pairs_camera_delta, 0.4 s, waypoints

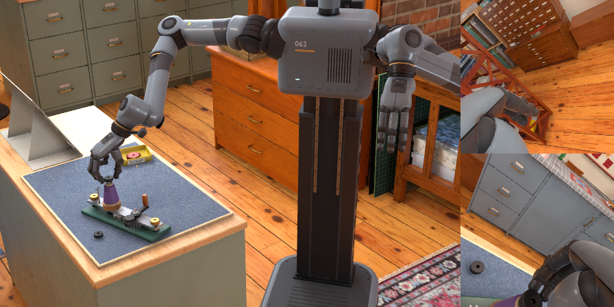R -369 69 1959, 4 89 46, -91 22 -35, 28, tips 17 25 123, 26 69 124, 6 69 124, -13 40 67. L 371 -44 1521, 4 89 45, 28 -44 85, 96, tips 17 13 122, 29 -106 123, 6 -107 125, -18 -107 121. Base. Camera 1094, -3 -89 -45

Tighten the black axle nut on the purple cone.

R: position x=-2 y=-2 z=+2 rotation rx=-1.7 ry=-25.2 rz=-12.9 grip=+1 thumb thumb_x=+0 thumb_y=+0 thumb_z=+0 index index_x=+0 index_y=-1 index_z=+0 ring ring_x=+0 ring_y=+0 ring_z=+0 | L: position x=+0 y=+0 z=+0 | base forward=+0 left=+0 turn_left=+0.0
